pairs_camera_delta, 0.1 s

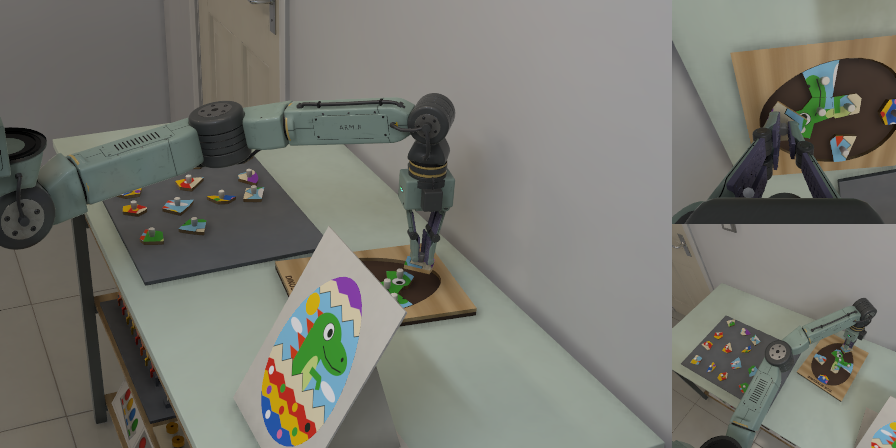R 148 46 1757, -3 88 47, -98 6 -17, 9. Base. Camera 1766, 2 -88 -47

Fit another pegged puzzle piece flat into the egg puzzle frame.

position x=+11 y=+7 z=+3 rotation rx=+0.2 ry=+5.6 rz=+2.5 grip=-9
